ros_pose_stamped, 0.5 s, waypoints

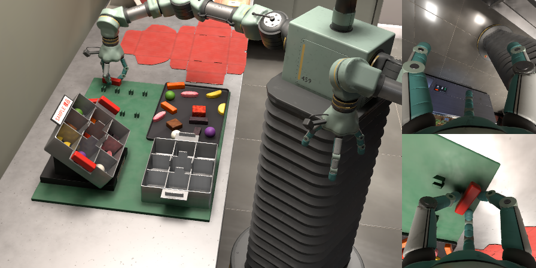R 255 -784 33, 0 0 -100, -91 -41 0, 38, tips 0 -27 146, 23 13 146, -23 13 146. L 419 233 311, 0 0 -100, 0 -100 0, 142, tips 0 82 147, 71 -41 147, -71 -41 147. Base. Camera 1588 746 1259, -63 -51 -59, -65 76 4
right_pose: {position: {x: 0.2548, y: -0.7840, z: 0.0335}, orientation: {x: -0.839, y: 0.545, z: -0.001, w: 0.000}}
right_gripper: {position: 0.0375}
right_thumb: {thumb_x: 0.0000, thumb_y: -0.0266, thumb_z: 0.1464}
right_index: {index_x: 0.0234, index_y: 0.0134, index_z: 0.1465}
right_middle: {middle_x: -0.0233, middle_y: 0.0130, middle_z: 0.1462}
left_pose: {position: {x: 0.4187, y: 0.2329, z: 0.3105}, orientation: {x: -1.000, y: -0.001, z: 0.001, w: 0.001}}
left_gripper: {position: 0.1421}
left_thumb: {thumb_x: 0.0000, thumb_y: 0.0820, thumb_z: 0.1466}
left_index: {index_x: 0.0711, index_y: -0.0411, index_z: 0.1465}
left_middle: {middle_x: -0.0711, middle_y: -0.0410, middle_z: 0.1465}
base: {forward: 0.0000, left: 0.0000, turn_left: 0.000}

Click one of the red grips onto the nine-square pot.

right_pose: {position: {x: 0.2542, y: -0.7838, z: 0.0307}, orientation: {x: -0.838, y: 0.545, z: -0.002, w: 0.000}}
right_gripper: {position: 0.0295}
right_thumb: {thumb_x: 0.0000, thumb_y: -0.0226, thumb_z: 0.1464}
right_index: {index_x: 0.0194, index_y: 0.0114, index_z: 0.1465}
right_middle: {middle_x: -0.0192, middle_y: 0.0110, middle_z: 0.1462}
left_pose: {position: {x: 0.4183, y: 0.2331, z: 0.3107}, orientation: {x: -1.000, y: -0.001, z: 0.000, w: 0.000}}
base: {forward: 0.0001, left: 0.0001, turn_left: 0.000}
